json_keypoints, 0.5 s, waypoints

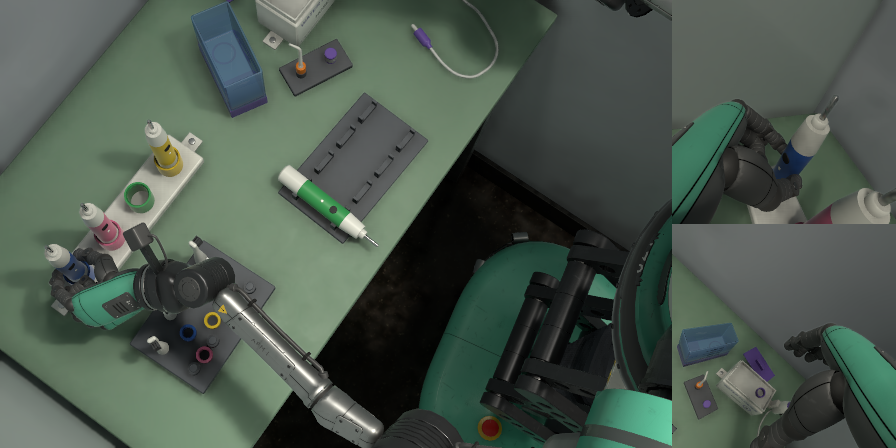R 575 -224 354, 0 0 -100, 100 0 0, 96, tips 15 -12 123, 21 106 124, 4 106 125, -13 107 122, -28 104 102. L 761 252 94, 78 -26 -57, -32 -95 0, 13, tips 15 -27 124, 15 -64 126, 7 -45 62, -10 -43 56, -22 -42 51. Base. Camera 344 348 1309, 9 -24 -97, -91 -42 2
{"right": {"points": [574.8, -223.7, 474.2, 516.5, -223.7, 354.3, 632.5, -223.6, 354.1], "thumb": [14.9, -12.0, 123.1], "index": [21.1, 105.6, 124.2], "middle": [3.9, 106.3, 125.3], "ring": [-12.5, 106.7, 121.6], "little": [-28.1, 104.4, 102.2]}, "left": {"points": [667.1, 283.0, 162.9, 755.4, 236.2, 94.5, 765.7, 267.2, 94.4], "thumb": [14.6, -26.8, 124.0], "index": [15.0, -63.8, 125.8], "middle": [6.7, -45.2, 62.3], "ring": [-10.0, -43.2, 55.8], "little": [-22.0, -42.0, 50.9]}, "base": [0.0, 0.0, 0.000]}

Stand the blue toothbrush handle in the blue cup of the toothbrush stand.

{"right": {"points": [575.0, -223.6, 474.1, 516.8, -223.6, 354.2, 632.8, -223.5, 353.9]}, "left": {"points": [660.7, 285.4, 167.3, 748.4, 236.9, 98.8, 759.8, 271.3, 98.7], "thumb": [14.1, -23.6, 124.2], "index": [14.4, -66.7, 125.9], "middle": [6.7, -45.3, 62.3], "ring": [-10.1, -43.4, 55.6], "little": [-21.4, -41.2, 50.8]}, "base": [0.1, 0.0, 0.000]}
